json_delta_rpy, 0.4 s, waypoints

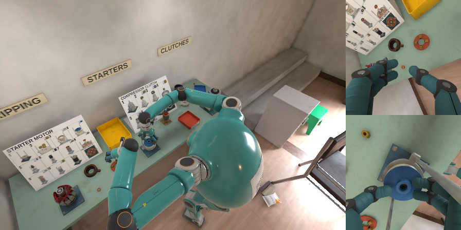R 449 87 84, -3 1 -100, -96 -27 2, 32, tips 0 -27 129, 12 22 131, -12 22 131. L 444 353 241, 55 16 -82, -61 -59 -52, 19, tips 0 19 145, 12 -17 146, -12 -17 146. Base. Camera -79 554 1087, 39 -56 -73, -82 -58 0

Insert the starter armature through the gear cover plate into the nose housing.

{"right": {"position": {"x": -0.3, "y": 0.4, "z": 136.2}, "rotation": {"roll": -0.2, "pitch": 0.3, "yaw": 0.0}, "grip": 0.23, "thumb": {"thumb_x": 0.0, "thumb_y": 2.5, "thumb_z": 0.1}, "index": {"index_x": 0.0, "index_y": 0.2, "index_z": -0.2}, "middle": {"middle_x": 0.0, "middle_y": 0.1, "middle_z": -0.2}}, "left": {"position": {"x": -0.1, "y": 0.0, "z": 0.1}, "thumb": {"thumb_x": 0.0, "thumb_y": -0.4, "thumb_z": -0.1}, "index": {"index_x": 0.0, "index_y": 0.1, "index_z": 0.0}, "middle": {"middle_x": 0.0, "middle_y": 0.3, "middle_z": -0.1}}, "base": {"forward": 0.0, "left": -0.1, "turn_left": 0.0}}
